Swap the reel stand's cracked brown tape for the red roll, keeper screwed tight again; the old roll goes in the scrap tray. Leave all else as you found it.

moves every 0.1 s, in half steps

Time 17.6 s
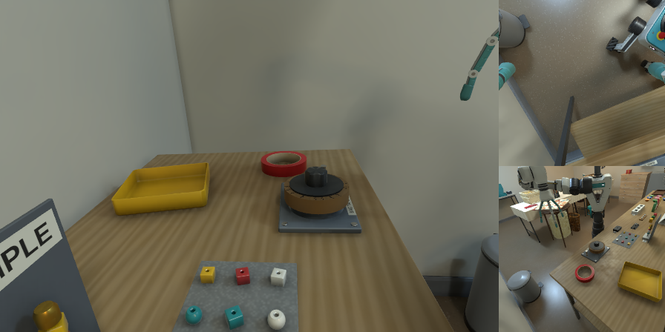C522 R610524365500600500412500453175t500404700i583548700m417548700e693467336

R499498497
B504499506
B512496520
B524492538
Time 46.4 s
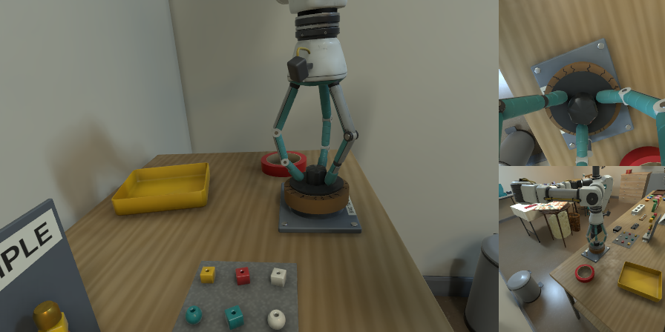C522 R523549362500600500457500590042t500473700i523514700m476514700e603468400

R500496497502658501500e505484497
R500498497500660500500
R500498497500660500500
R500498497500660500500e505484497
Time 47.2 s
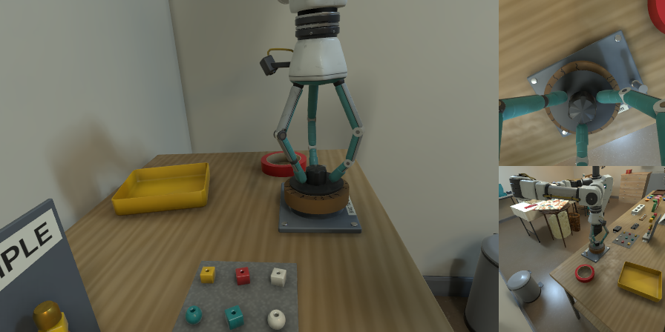C522 R523549362500600499594500534042t500473700i524514700m477514699e603464399

R500498497500660500500
R500498497501660498500e503478493
R501498498501660498500
R500498497501660498500
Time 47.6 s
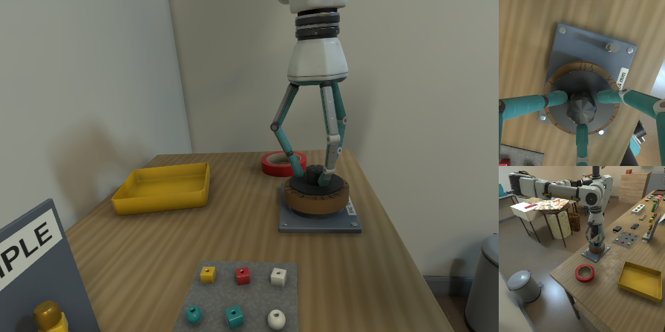C522 R523549362500600500588500453042t500473700i524514700m477514699e603461398

R500498497500660500500e505480494
R500496497500658500500
R501498498500658500500e506476492
R500496497500658500500
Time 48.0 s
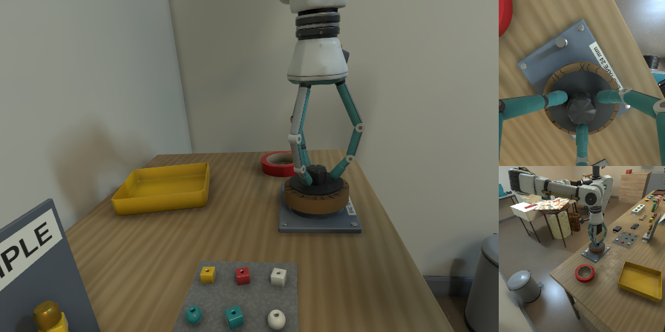C522 R523549362500600499524500403042t500473700i524514700m477514699e603458397

R501498496500660500500
R501498496500660500500
R500498497500660500500e498478490
R500498497501652498500
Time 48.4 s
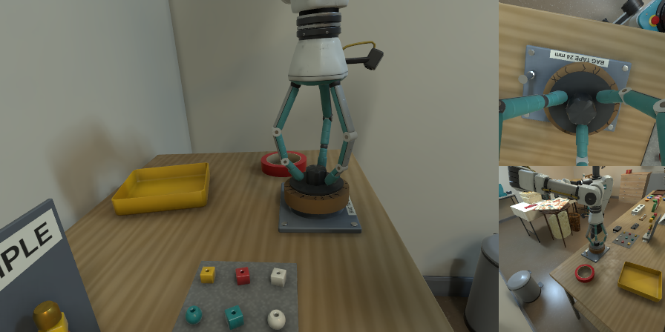C522 R523549362500600500444500417042t500473700i524514700m477514699e603454396

R500498497500612500500
R500498497500568500500
hold
hold
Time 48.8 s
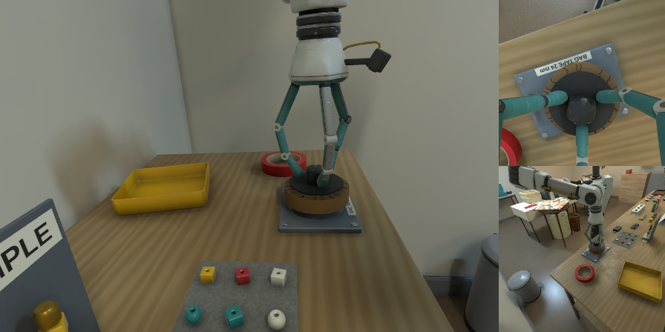C522 R523549362500600500417500444042t500473700i524514700m477514699e602452395

hold
hold
Rt500503500i497499500m502499500
R500498497500498500500t500505500i496497500m504498500
R500498497500496500500t500505500i496497500
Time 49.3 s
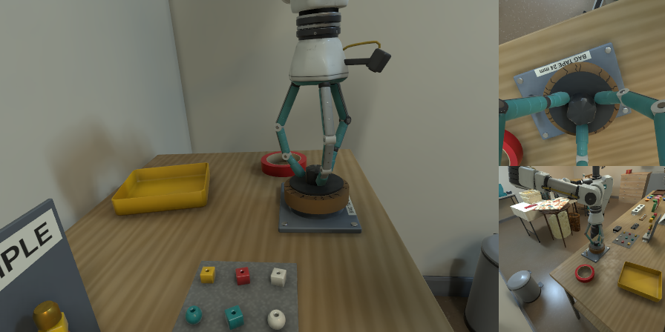C522 R523549362500600500417500445034t500477700i520512700m479512699e602452395

Rt500505500i496497500m503498500
R500498497500496500500t500501500i495498500m503498500
R500498497500490500500i499500500m499500500
R500498497500452500500t500506498i494496498m506496498
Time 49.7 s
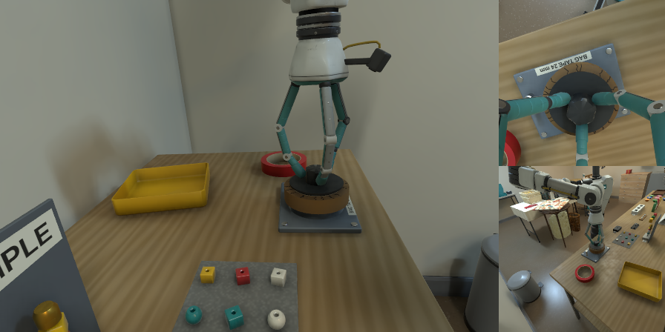C522 R523549362500600500419499442032t500478700i518511700m480512699e602452395

R500498497500408500500t500512496i488493495m513493496e503516505
R500498497500370500500t500511497
R500496497502352501500i489492496
R500496497502344501500i489491496m513495496e504528508
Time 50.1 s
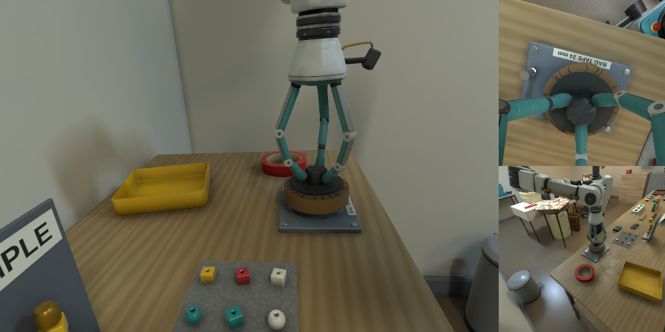C522 R523549362500600499469499405029t500479699i517511699m481510699e603455396

R498496496502342501500t500511497
R498496496501342498500t500512496i487490495m515494495
R498496496500342500500m515493495e501522506
R498496496500340500500t500514496i485489494m516492495
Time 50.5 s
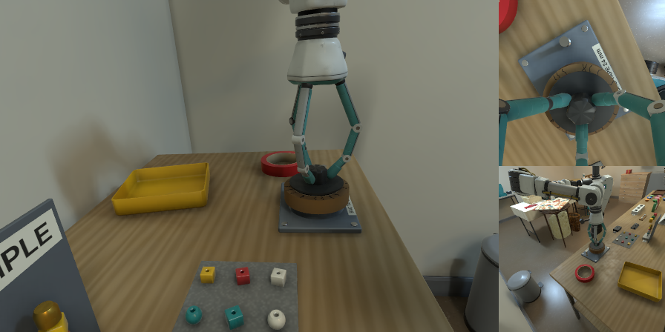C522 R523549362500600500549500413029t500479699i518510699m481511699e603458397

R500496497500340500500i484489494
R500496497500340500500m516492495
R501496496500342500500e508520506
R499496494500342500500
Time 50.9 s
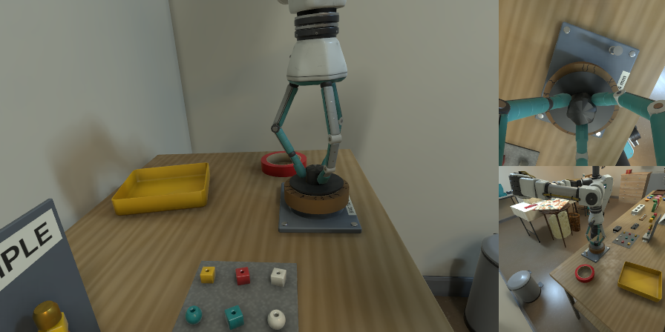C522 R523549362500600500598500478029t500479699i518510699m482511699e603461398

R499496494500342500500
R499496494500340500500e502516504
R501496496500340500500
R501496496500340500500
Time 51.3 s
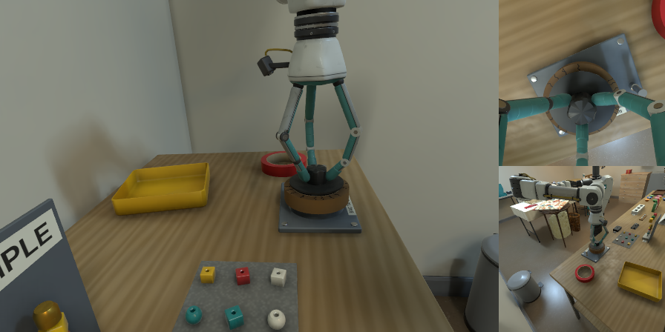C522 R523549362501600500582500558029t500479699i518510699m482511699e602464399

R501496496500340500500
R501496496500340500500e505518504
R501496496500342500500
R501496496500342500500
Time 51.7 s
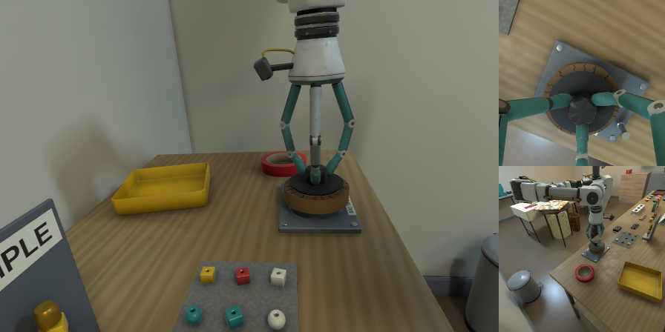C522 R523548362500600500522500598029t500480699i518510699m482511699e602466399

R503496497500342500500e506516502
R503496497500340500500
R501496498500340500500
R501496498500340500500e506516502
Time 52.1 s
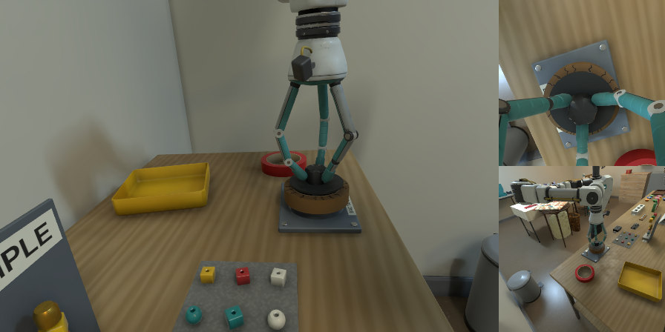C522 R523548362500600500443499582029t500480699i518510699m482511699e603469400

R500496497500342500500
R500496497501342498500
R500496497501348498500e503512503
R500496497501386498500
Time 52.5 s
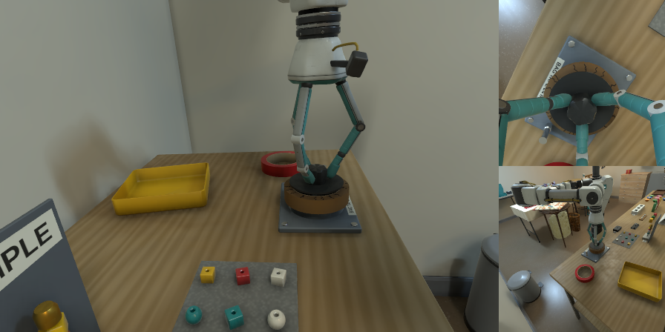C522 R523548362500600500400500504029t500480699i518510699m482511699e603471400

R500496497500432500500
hold
hold
hold
